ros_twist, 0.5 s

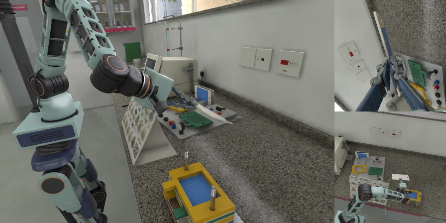R 503 -361 273, 83 24 -50, -51 -3 -86, 2. Base. Camera 268 -865 498, 27 87 -41, 95 -32 -7

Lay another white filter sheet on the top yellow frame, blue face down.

twist: {linear: {x: -0.154, y: -0.211, z: -0.060}, angular: {x: 0.01, y: -0.50, z: -0.27}}
gripper: {position: 0.000}
cmd_vel: {linear: {x: 0.000, y: 0.000}, angular: {z: 0.000}}
